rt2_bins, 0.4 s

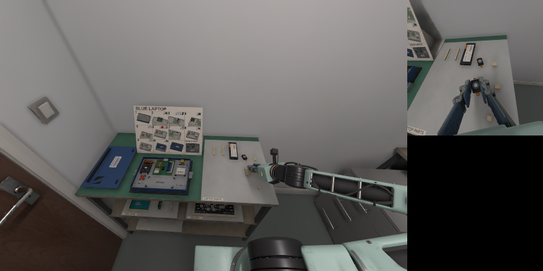R 467 -103 104, 64 21 -73, 32 -95 0, 23. Base. Head 2 43. Camera 3 138 753, 73 3 -68, 3 -100 0

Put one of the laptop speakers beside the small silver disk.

0 124 195 128 128 128 183 228 128 128 128 128 128
